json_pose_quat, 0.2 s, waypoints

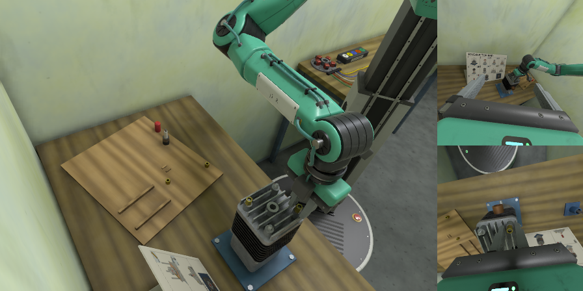R 502 -242 232, -1 -1 -100, 62 79 -1, 22. L 556 102 521, 18 -92 -34, -91 -29 29, 110. Camera 889 -360 754, -68 -12 -72, -29 95 11
{"right": {"position": [0.502, -0.242, 0.232], "rotation": [0.002, -0.326, -0.945, 0.004], "gripper": 0.022}, "left": {"position": [0.556, 0.102, 0.521], "rotation": [0.428, 0.706, -0.415, 0.383], "gripper": 0.110}}

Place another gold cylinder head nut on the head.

{"right": {"position": [0.499, -0.241, 0.244], "rotation": [0.002, -0.297, -0.955, 0.004]}, "left": {"rotation": [0.427, 0.705, -0.416, 0.383]}}
